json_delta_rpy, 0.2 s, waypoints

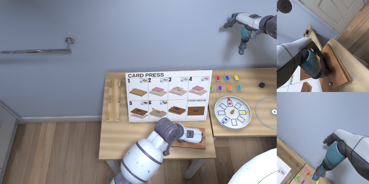R 702 -329 1216, 13 7 -99, 99 5 14, 119, tips 21 -14 152, 30 130 154, 6 130 155. L 423 -83 862, 33 -13 -94, 31 95 -2, 31, tips 21 -23 153, 22 -93 155, 9 -56 79. Base. Camera 86 199 1991, 50 -7 -87, -21 -98 -4

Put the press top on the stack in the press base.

{"right": {"position": {"x": 0.1, "y": 0.2, "z": 0.7}, "thumb": {"thumb_x": -0.1, "thumb_y": 0.1, "thumb_z": 0.0}, "index": {"index_x": 0.0, "index_y": -0.1, "index_z": 0.0}}, "left": {"position": {"x": 0.2, "y": -0.1, "z": 0.4}, "rotation": {"roll": 0.2, "pitch": 0.3, "yaw": 0.0}, "grip": 0.36, "thumb": {"thumb_x": 0.0, "thumb_y": 9.4, "thumb_z": 0.1}, "index": {"index_x": 0.0, "index_y": -9.4, "index_z": 0.1}, "middle": {"middle_x": 0.0, "middle_y": 1.0, "middle_z": 4.0}}, "base": {"forward": 0.3, "left": 0.1, "turn_left": 0.0}}
